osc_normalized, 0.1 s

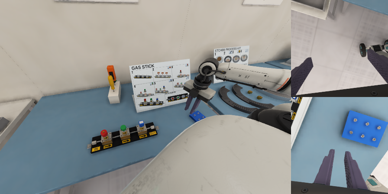R 245 -493 944, 0 0 -100, -100 9 0, 24. L 329 501 1210, 0 0 -100, 0 -100 0, 128. Base. Head -41 41. Camera 133 -56 1370, 56 -50 -66, -66 -75 0

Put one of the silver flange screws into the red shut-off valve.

[-0.040, -0.102, -0.028, 0.005, 0.000, 0.141, 0.65, 0.000, 0.000, 0.000, 0.000, 0.000, 0.000, -1.00, 0.000, 0.000, 0.000, 0.000, 0.000]
